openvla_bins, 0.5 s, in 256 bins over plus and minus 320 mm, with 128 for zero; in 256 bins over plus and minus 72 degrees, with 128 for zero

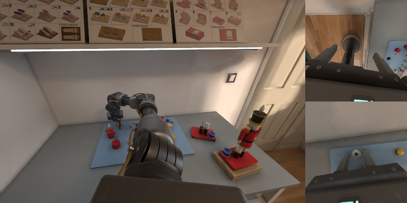R -292 150 955, -13 51 85, 97 -12 22, 39. L -403 132 33, 0 88 47, 9 -46 88, 110. Base. Head -85 28. Camera 636, 0 -88 -47

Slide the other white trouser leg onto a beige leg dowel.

128 132 130 128 128 128 0 128 128 128 128 128 128 255 128 128 128 128 128
